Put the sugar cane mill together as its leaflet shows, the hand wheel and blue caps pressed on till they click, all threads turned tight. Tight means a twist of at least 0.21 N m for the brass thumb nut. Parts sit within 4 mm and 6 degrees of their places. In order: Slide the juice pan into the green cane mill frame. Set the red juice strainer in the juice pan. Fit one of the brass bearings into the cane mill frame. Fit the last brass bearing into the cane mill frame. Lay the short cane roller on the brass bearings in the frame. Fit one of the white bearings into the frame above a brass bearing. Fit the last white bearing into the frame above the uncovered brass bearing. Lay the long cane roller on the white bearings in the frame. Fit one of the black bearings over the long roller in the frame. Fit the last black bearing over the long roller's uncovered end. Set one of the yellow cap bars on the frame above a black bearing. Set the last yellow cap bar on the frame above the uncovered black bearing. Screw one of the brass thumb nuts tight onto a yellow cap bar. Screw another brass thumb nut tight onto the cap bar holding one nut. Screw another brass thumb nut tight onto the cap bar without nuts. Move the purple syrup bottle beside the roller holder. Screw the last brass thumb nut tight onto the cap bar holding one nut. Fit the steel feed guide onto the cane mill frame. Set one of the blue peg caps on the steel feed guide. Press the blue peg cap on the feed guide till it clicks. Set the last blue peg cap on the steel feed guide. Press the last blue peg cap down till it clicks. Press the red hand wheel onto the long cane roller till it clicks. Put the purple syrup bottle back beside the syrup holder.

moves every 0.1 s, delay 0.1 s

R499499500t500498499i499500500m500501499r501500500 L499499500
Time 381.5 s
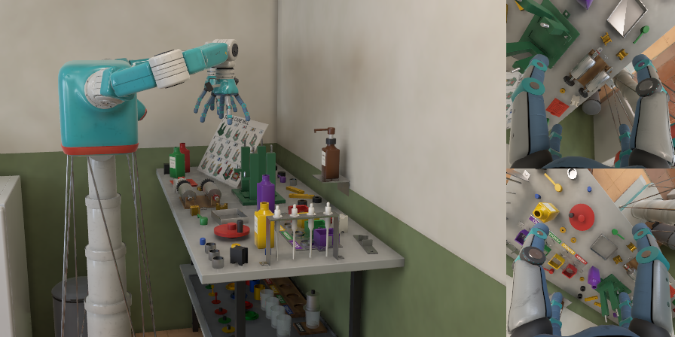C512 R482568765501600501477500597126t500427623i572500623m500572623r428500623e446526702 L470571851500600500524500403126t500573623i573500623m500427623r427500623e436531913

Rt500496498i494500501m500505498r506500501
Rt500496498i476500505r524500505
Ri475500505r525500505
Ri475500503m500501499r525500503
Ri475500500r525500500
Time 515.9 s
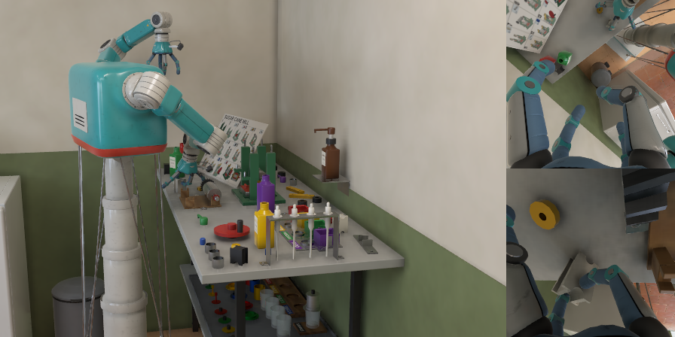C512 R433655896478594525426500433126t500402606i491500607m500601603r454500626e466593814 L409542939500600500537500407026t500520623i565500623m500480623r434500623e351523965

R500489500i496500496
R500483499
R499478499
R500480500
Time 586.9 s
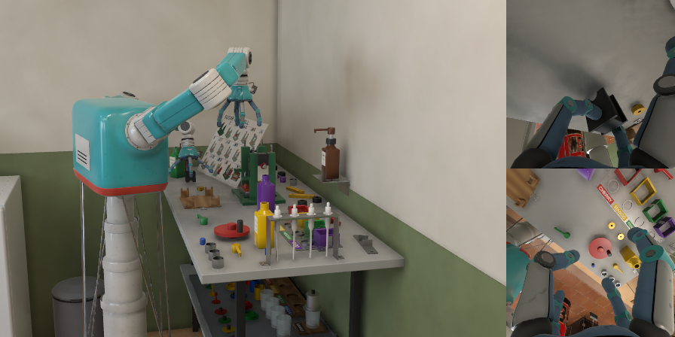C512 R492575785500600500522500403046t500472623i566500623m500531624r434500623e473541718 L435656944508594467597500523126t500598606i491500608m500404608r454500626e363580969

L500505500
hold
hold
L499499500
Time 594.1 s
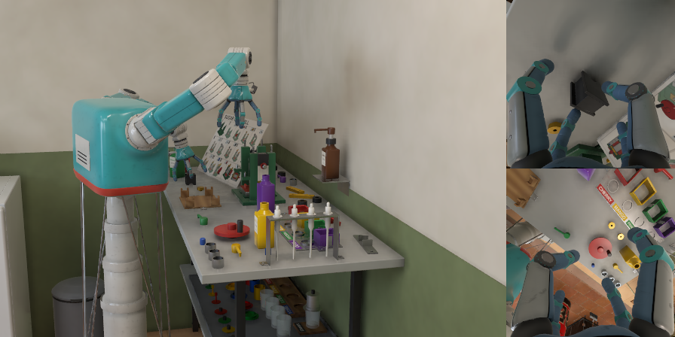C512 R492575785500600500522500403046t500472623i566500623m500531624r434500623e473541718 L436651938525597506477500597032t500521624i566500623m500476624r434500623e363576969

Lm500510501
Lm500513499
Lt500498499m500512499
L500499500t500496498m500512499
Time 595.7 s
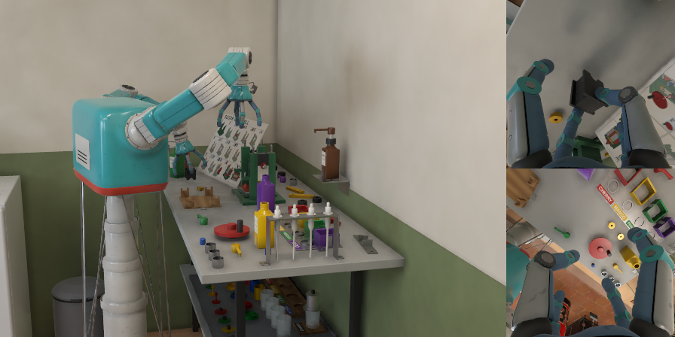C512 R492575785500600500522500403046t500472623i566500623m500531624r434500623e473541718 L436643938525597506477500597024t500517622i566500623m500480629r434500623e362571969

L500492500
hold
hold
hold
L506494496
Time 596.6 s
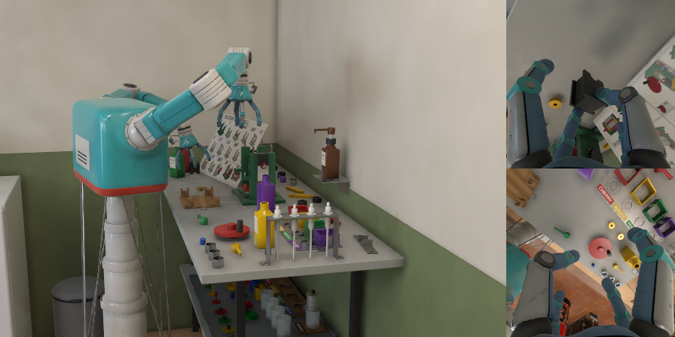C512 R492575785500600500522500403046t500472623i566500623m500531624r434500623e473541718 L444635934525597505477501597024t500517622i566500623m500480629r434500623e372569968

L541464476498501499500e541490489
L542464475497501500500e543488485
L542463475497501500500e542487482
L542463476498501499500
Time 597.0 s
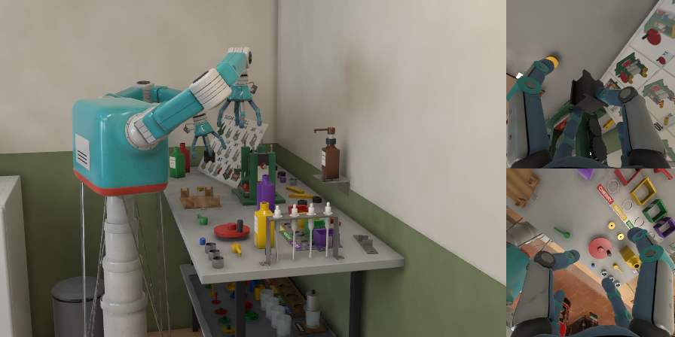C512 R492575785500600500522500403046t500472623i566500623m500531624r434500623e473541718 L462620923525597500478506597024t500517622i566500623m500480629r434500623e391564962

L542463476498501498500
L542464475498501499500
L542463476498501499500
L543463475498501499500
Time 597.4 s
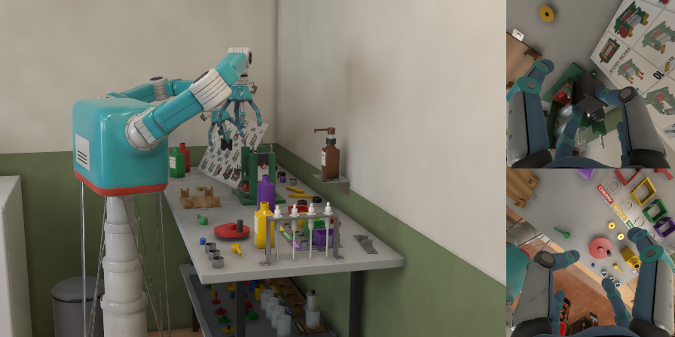C512 R492575785500600500522500403046t500472623i566500623m500531624r434500623e473541718 L481605912526596496480509598024t500517622i566500623m500480629r434500623e407559950

L541465476498501499500
L538470477497501499500
L534480480
L524500487498500499500
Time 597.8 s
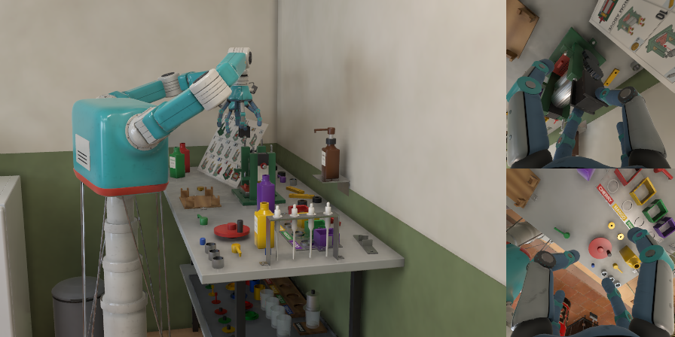C512 R493575785500600500522500403046t500472623i566500623m500531624r434500623e473541718 L498591902526596492482513597024t500517622i566500623m500480629r434500623e421555934

L513518493498500499500
L505525498498500499500
L500520500
L499510499
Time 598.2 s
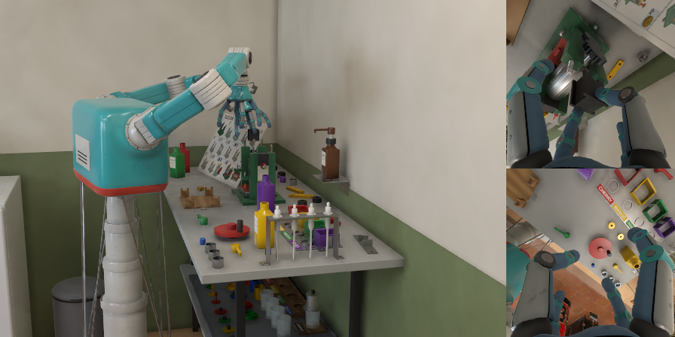C512 R493575785500600500522500403046t500472623i566500623m500531624r434500623e473541718 L504599899527596489482516597024t500517622i566500623m500480629r434500623e423560933

hold
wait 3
L499498500
L498497500
hold
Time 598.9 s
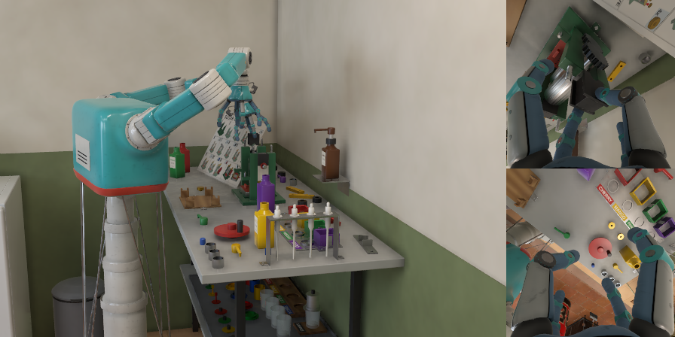C512 R493575785500600500522500403046t500472623i566500623m500531624r434500623e473541718 L503600899527596489482516597024t500517622i566500623m500480629r434500623e423560933

hold
hold
L500500499500501500500
L500501499
L500504499
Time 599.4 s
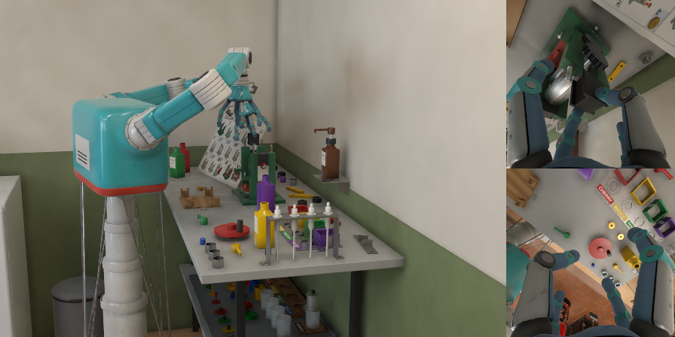C512 R493575785500600500522500403046t500472623i566500623m500531624r434500623e473541718 L504601899527596489483516597024t500517622i566500623m500480629r434500623e423561933

L500506499499500500500
L499506499
L499504500
L499502500
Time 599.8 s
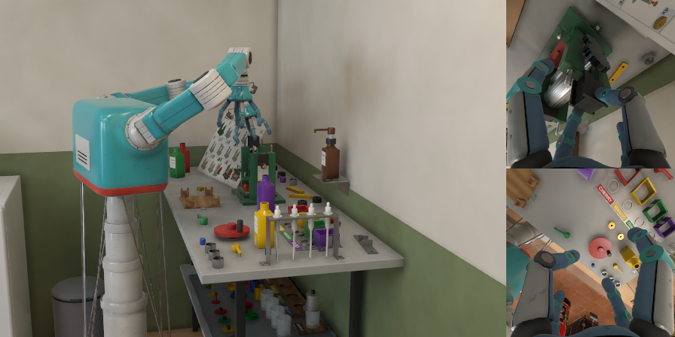C512 R492575785500600500522500403046t500472623i566500623m500531624r434500623e473541718 L504604899527596488483517597024t500517622i566500623m500479629r434500623e423562934

hold
hold
hold
L499507499
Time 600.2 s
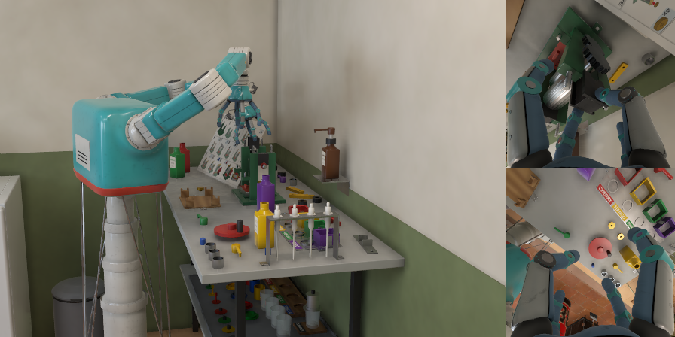C512 R493575785500600500522500403046t500472623i566500623m500531624r434500623e473541718 L504604899527596488483517597024t500517622i566500623m500479629r434500623e423562934

L499515499
L498520500500501499500
L498519500499501499500
L499514500499500499500
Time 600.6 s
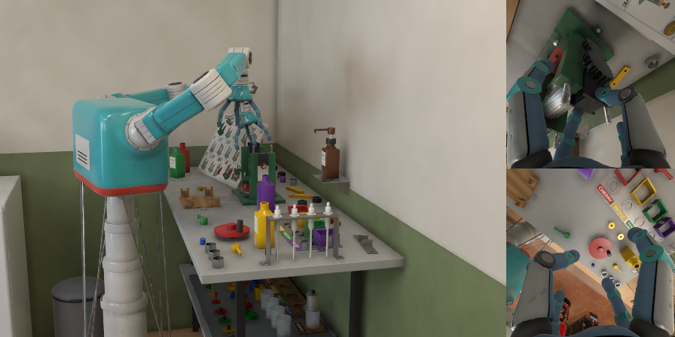C512 R493575785500600500522500403046t500472623i566500623m500531624r434500623e473541718 L503612899528595488484517597024t500517622i566500623m500479629r434500623e423567936

L499507499
L499502499
hold
hold
Lt500510500m500497500
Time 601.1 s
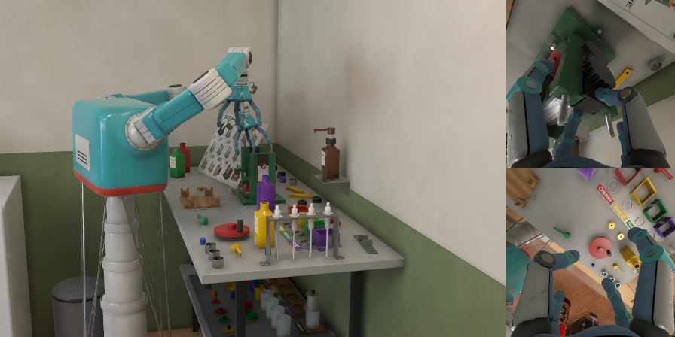C512 R493575785500600500522500403046t500472623i566500623m500531624r434500623e473541718 L504614899529595488483518597024t500517622i566500623m500479629r434500623e423568936

Lt500521500m500490499
Lt500521499m500490499
Lt500523499m500490498
Lt500517500m500498499
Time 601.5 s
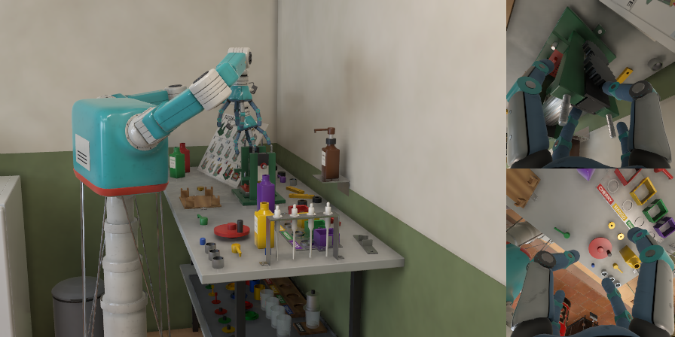C512 R492575785500600500522500403046t500472623i566500623m500531624r434500623e473541718 L503615899528595488483517597052t500537621i566500623m500471628r434500623e423568936

Lt500499502m500501498
Lt500488502m500501497
Lt500485502
Lm500499498
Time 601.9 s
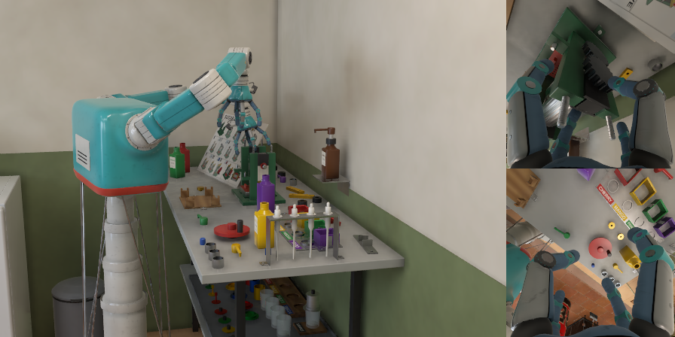C512 R493575785500600500522500403046t500472623i566500623m500531624r434500623e473541718 L503615899528595488483517597049t500534623i566500623m500472625r434500623e423568936

Lt500490500
Lt500486498m500499499
Lt500484496
Lt500486496
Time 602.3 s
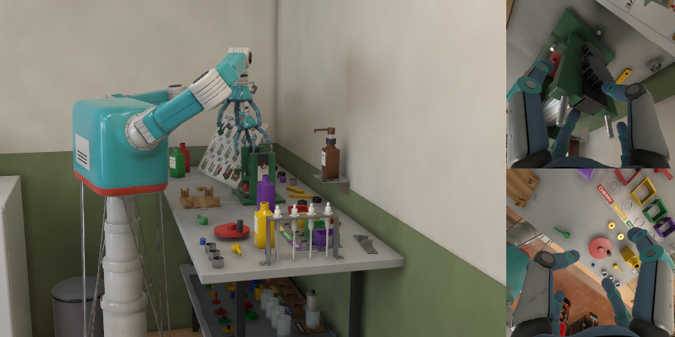C512 R492575785500600500522500403046t500472623i566500623m500531624r434500623e473541718 L503614900528595488483517597041t500525623i566500623m500471624r434500623e423568936

L500495498t500490496
L500489496t500495496
L500481496t500500497
L499478499t500508501
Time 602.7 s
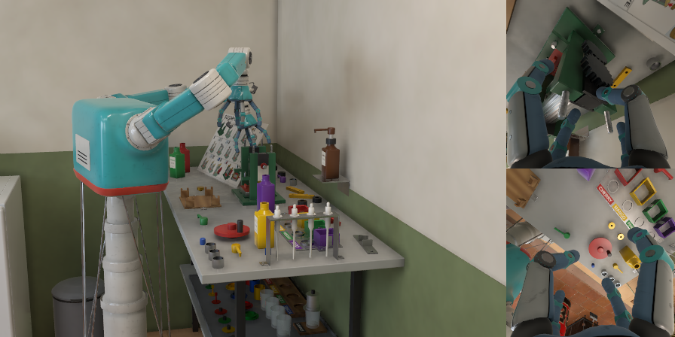C512 R493575785500600500522500403046t500472623i566500623m500531624r434500623e473541718 L504611899528595488483518597035t500519620i566500623m500470623r434500623e423566936

L499479501t500510503
L499484500
L499490500t500503502
L499495500
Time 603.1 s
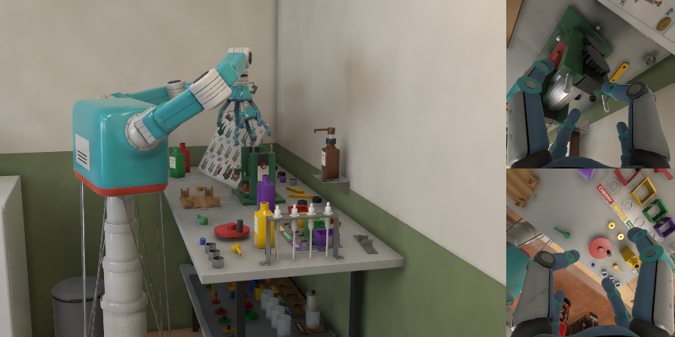C512 R493575785500600500522500403046t500472623i566500623m500531624r434500623e473541718 L503604899528595487484518597045t500529623i566500623m500470623r434500623e423563935

hold
hold
L493492502
L485484506
L473474511
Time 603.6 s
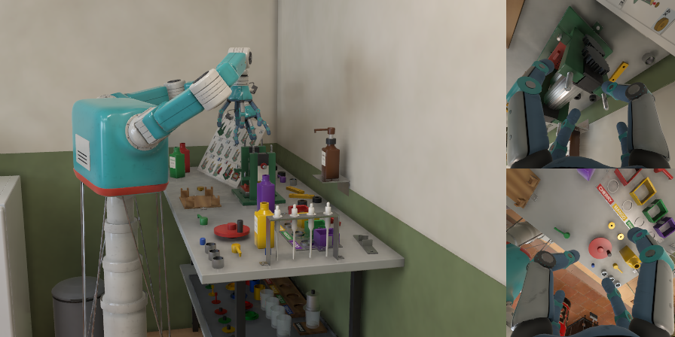C512 R493575785500600500522500403046t500472623i566500623m500531624r434500623e473541718 L502602900528595488483518597045t500529623i566500623m500470623r434500623e420561937

L464467514
L460462516
L462463515
L471471512
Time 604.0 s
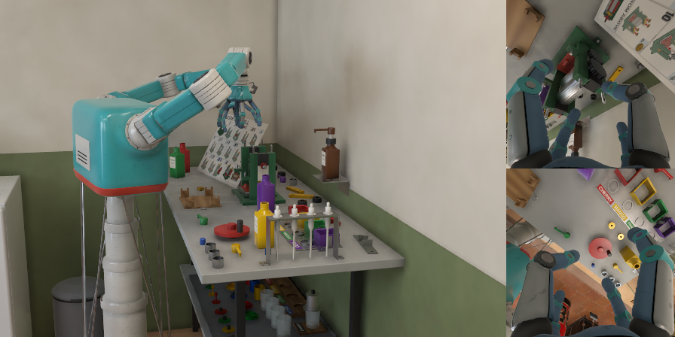C512 R493575785500600500522500403046t500472623i566500623m500531624r434500623e473541718 L487588906529595488483518597045t500529623i566500623m500470623r434500623e408553948

L481481507
L490490503
hold
hold
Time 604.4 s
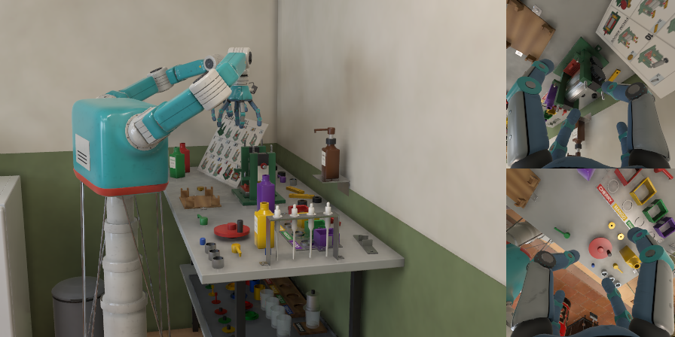C512 R493575785500600500522500403046t500472623i566500623m500531624r434500623e473541718 L480582909529595487484518597045t500529623i566500623m500470623r434500623e404551950

hold
hold
B501500499
B508500490
B521499473
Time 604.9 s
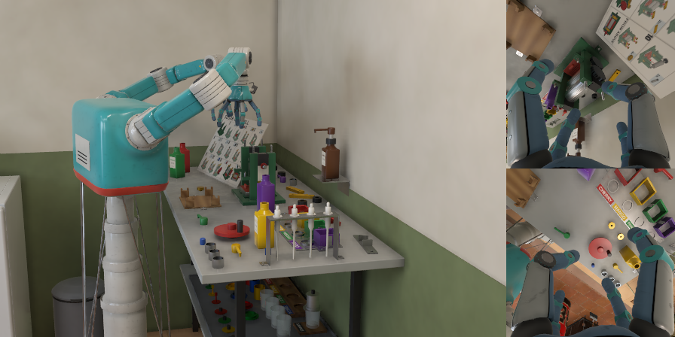C512 R493575785500600500522500402046t500472623i566500623m500531624r434500623e474541718 L480581909529595487484518597045t500529623i566500623m500470623r434500623e406551950

R502500500 B535498455
L505501500 B545498443
B549498437
R499499500500501500500 L500499500 B546496441
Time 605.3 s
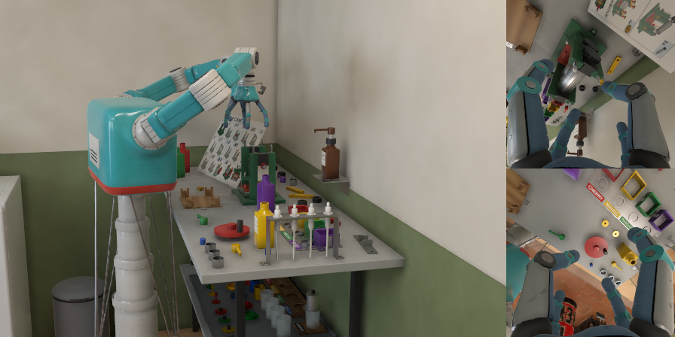C512 R501575778500600500509500400046t500472623i566500623m500531624r434500623e471541713 L505582902526595484497518598045t500529623i566500623m500470623r434500623e442551953

R499499499 L499498499501500500500 B538495458
B526493484
R498498501500499500500 L497497501 B512491507
hold
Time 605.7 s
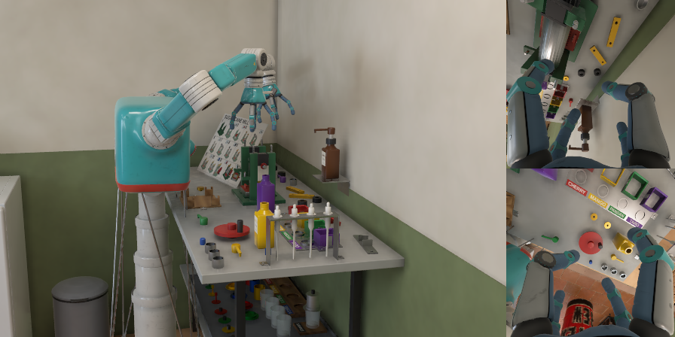C512 R506575769500600500493500400046t500472623i566500623m500531624r434500623e469541711 L528582891523595481511517598045t500529623i566500623m500470623r434500623e465551952

hold
hold
hold
R501499501
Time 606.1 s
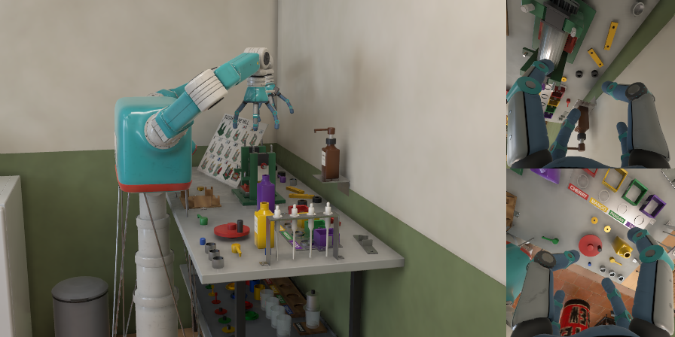C512 R507575771500600500497500400046t500472623i566500623m500531624r434500623e471541712 L526581894524595481509517598045t500529623i566500623m500470623r434500623e463551953

hold
hold
hold
hold
